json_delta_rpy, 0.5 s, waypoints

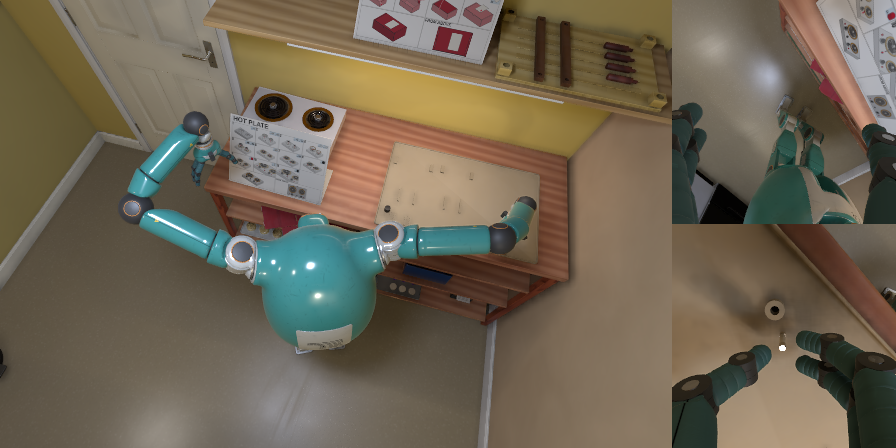R 129 -752 912, -1 0 -100, -39 92 0, 20, tips 0 -19 145, 12 18 146, -12 17 146. L 362 320 1188, 0 0 -100, 47 -88 0, 126, tips 0 75 145, 12 -74 147, -12 -74 147. Base. Camera -469 39 2313, 46 -9 -89, -12 -99 3

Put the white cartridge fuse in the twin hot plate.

{"right": {"position": {"x": -0.3, "y": -0.4, "z": -2.0}, "grip": 0.15, "thumb": {"thumb_x": 0.0, "thumb_y": 2.1, "thumb_z": 0.0}, "index": {"index_x": 0.0, "index_y": -1.9, "index_z": 0.0}, "middle": {"middle_x": 0.0, "middle_y": -1.3, "middle_z": 0.0}}, "left": {"position": {"x": 0.0, "y": -0.1, "z": 0.1}}, "base": {"forward": 0.0, "left": -0.1, "turn_left": 0.0}}
